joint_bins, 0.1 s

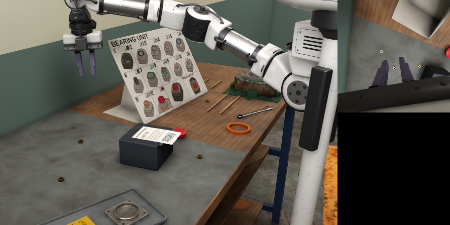R joints -8 112 -99 46 -69 102 88, 800 333 1036, -2 -5 -100, -57 -82 5, 26. Torso joints 579. Base. Camera -245 845 1360, 72 -58 -38, -63 -78 0

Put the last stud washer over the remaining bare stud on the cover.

122 123 125 122 126 123 141 61 128 128 128 128
